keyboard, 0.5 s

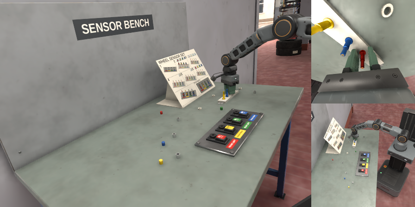R 388 406 1163, 0 100 0, -34 0 94, 27. Base. Camera 435, -4 34 94, 99 13 0

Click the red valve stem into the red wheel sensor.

> x27
